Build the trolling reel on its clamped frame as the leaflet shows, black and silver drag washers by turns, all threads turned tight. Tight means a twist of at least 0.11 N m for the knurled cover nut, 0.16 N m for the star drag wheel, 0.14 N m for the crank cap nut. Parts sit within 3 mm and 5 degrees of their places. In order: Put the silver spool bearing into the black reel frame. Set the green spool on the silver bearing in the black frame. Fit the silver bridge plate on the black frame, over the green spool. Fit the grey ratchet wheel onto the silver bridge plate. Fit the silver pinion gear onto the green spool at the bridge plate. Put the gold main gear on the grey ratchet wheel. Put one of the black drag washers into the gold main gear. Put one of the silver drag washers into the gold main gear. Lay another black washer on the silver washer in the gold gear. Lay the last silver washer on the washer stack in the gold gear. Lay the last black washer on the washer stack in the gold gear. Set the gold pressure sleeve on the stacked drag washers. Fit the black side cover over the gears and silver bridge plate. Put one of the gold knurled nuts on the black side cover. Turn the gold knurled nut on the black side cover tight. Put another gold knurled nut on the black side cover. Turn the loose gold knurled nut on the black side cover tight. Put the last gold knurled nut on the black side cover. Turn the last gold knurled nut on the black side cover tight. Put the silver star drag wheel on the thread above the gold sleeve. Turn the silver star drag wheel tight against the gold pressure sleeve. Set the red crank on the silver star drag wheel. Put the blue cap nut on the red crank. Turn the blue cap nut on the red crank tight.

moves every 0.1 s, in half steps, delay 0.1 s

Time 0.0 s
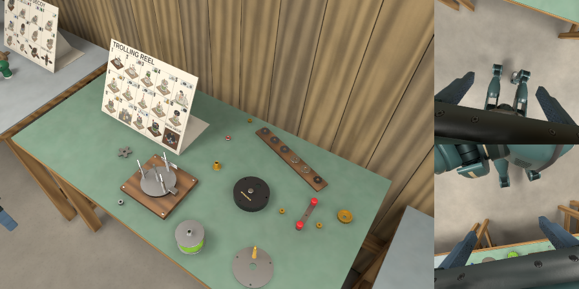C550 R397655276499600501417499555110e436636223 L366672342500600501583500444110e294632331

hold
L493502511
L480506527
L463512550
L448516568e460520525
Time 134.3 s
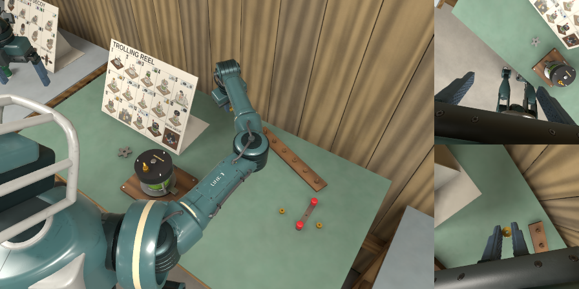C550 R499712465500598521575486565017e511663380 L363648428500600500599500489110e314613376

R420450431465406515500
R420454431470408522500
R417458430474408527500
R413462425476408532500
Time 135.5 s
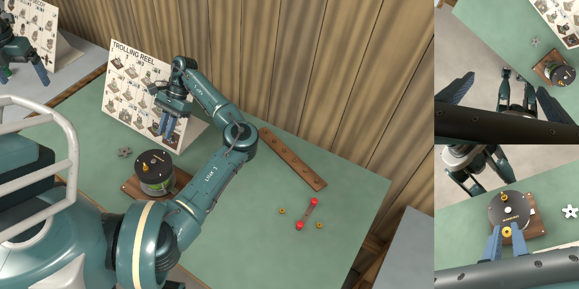C550 R449701420464578449420502560017e507666384 L363648428500600500599500489110e314613376

R495556498
R498536501
R500518500
hold
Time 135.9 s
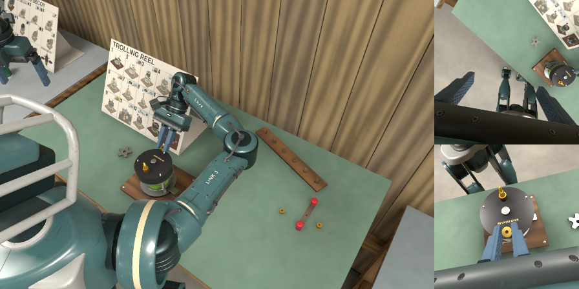C550 R447711419463577447418500558017e506670384 L363648428500600500599500489110e314613376

hold
R499504503
R498510505
R499514503
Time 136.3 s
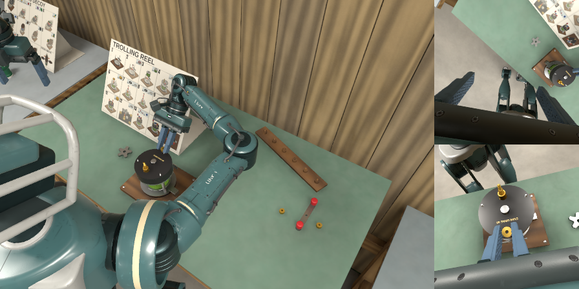C550 R447713420463577448418500558017e506671385 L363648428500600500599500489110e314613376

R498512501
hold
R500502500
hold
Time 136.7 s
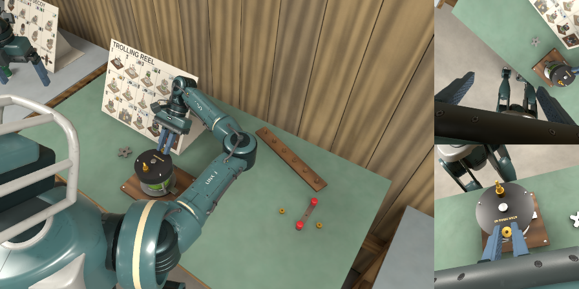C550 R447714420463577448418500558017e506671385 L363648428500600500599500489110e314613376

hold
R500502500
R500506500
R500508500
R500500500
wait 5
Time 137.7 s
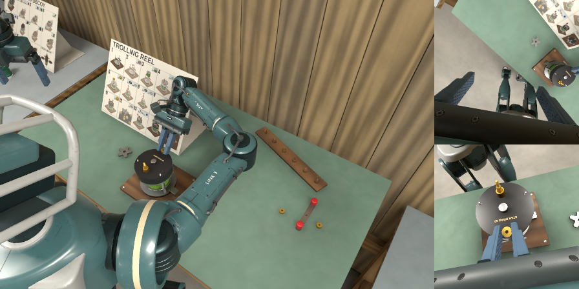C550 R447714420463577448418500558017e506672385 L363648428500600500599500489110e314613376

R496500501500548500500
R495500504500598500500
R496498506500620500500
R498496505500618500500e584486399
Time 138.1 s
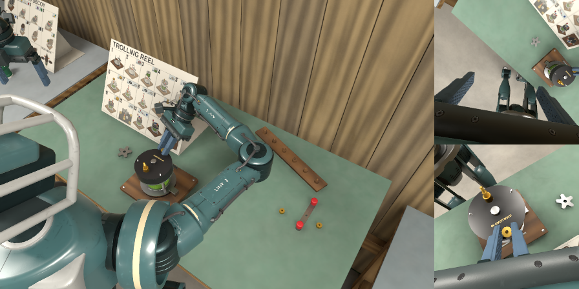C550 R447714420441577476461499592017e520672372 L364648428500600500599500489110e314613376

R499496504498608501500
R499496504498596501500e544474429
R501494504499576503500
R501494502499540503500
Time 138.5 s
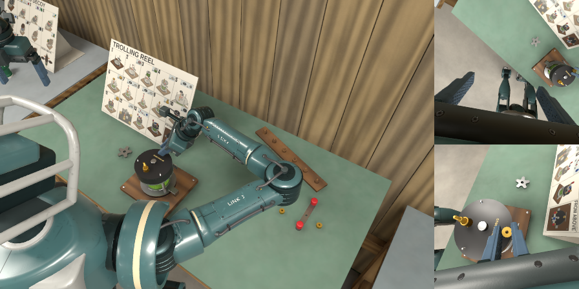C550 R447714422439577519529499596017e531668356 L364648428500600500599500489110e314613376

R500494500
hold
hold
R501500497487500464510
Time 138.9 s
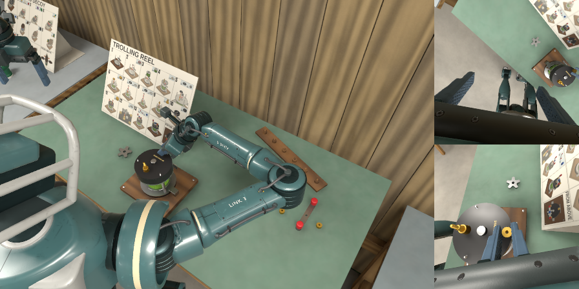C550 R447714422440577522534500594017e531668356 L363648428500600500599500489110e314613376

R503504497472500429508e438436597
R508506497468500412500
R510508498471494415500
R508504499487458441500
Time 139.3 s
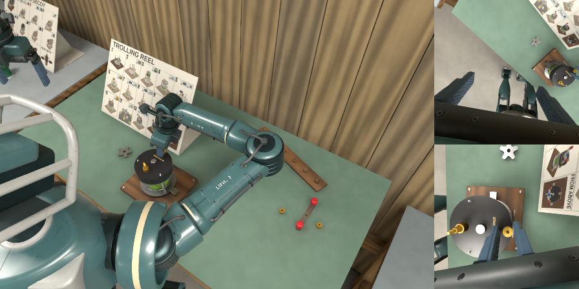C550 R447715421489599503533500594025e515655376 L363648428500600500599500489110e314613376

R504500501497416475500e465486528
R504500499500392494500
R502500499500388500500
R500500500500388500500
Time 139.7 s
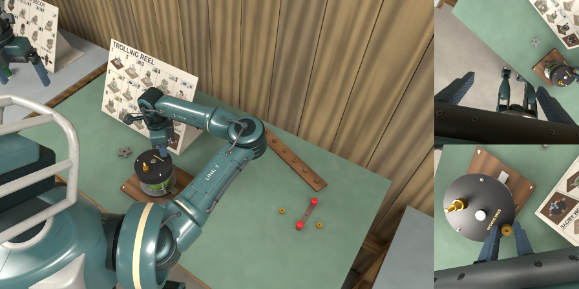C550 R448715421499600500465500594025e510654380 L364648428500600500599500489110e314613376

R500500500500388500500
R500500500500388500500e502502499
R500502500500388500500
R500500500500390500500
